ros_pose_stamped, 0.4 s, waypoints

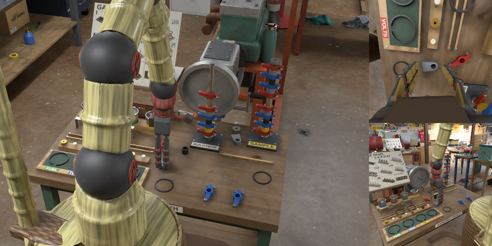R 504 89 824, 0 0 -100, 96 28 0, 70. Camera -550 -412 1806, 75 31 -59, 39 -92 2
pose: {position: {x: 0.5041, y: 0.0886, z: 0.8242}, orientation: {x: -0.599, y: -0.800, z: 0.001, w: 0.001}}
gripper: {position: 0.0696}

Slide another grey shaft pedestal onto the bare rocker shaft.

pose: {position: {x: 0.5035, y: 0.0886, z: 0.8126}, orientation: {x: -0.599, y: -0.800, z: 0.000, w: 0.000}}
gripper: {position: 0.0640}
